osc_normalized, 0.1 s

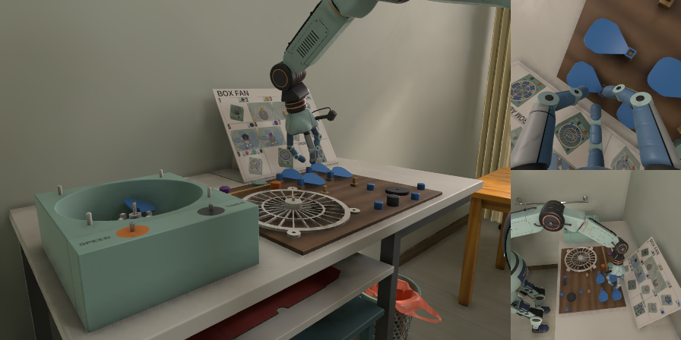R 639 -163 66, -2 -34 -94, 1 94 -35, 27, tips 0 -21 146, 18 11 147, -19 11 146. Base. Camera -43 606 255, 75 -62 -22, -64 -77 -2

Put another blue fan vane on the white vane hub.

[-0.001, -0.001, -0.037, 0.000, 0.000, 0.000, 0.63, 0.000, 0.000, 0.000, 0.000, 0.000, 0.000, 0.000, 0.000, 0.000, 0.000, 0.000, 0.000]
